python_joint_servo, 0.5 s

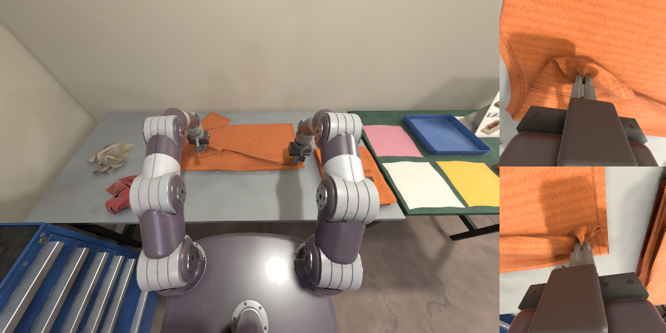R joints 5 39 25 72 0 44 -6, 531 -232 827, 0 0 -100, 2 -100 0, 4. L joints 6 50 15 64 2 38 -7, 620 246 835, 22 0 -98, 1 -100 0, 4. Torso joints 639. Base. Head 0 54. Camera 16 0 1505, 58 0 -81, 0 -100 0
right.servo_j([0.092, 0.682, 0.442, 1.252, 0.000, 0.765, -0.108])
right.gripper.move(0.004)
left.servo_j([0.111, 0.877, 0.267, 1.109, 0.037, 0.671, -0.123])
left.gripper.move(0.004)
torso.move(0.639)
base.move(0.000, 0.000, 0.000)
head.move(-0.002, 0.949)

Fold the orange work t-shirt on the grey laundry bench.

right.servo_j([0.095, 0.625, 0.438, 1.287, -0.002, 0.792, -0.111])
right.gripper.move(0.001)
left.servo_j([0.114, 0.741, 0.263, 1.200, 0.030, 0.752, -0.120])
left.gripper.move(0.000)
